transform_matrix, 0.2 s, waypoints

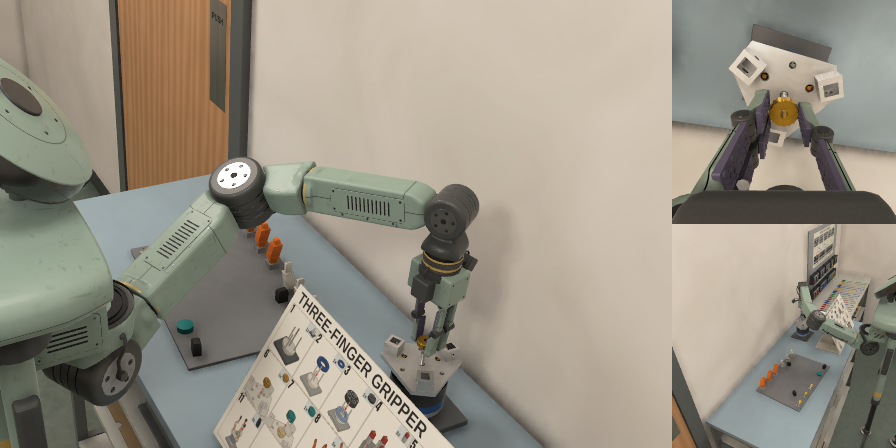R 735 -175 171, 0 1 -100, -17 98 1, 28. Base. Camera -15 -936 1014, 49 70 -52, 84 -53 9
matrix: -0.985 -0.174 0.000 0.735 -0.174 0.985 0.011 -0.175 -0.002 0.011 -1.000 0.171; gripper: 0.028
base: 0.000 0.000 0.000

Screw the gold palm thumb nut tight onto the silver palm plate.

matrix: -0.985 -0.174 0.003 0.734 -0.174 0.985 0.009 -0.174 -0.004 0.008 -1.000 0.167; gripper: 0.017
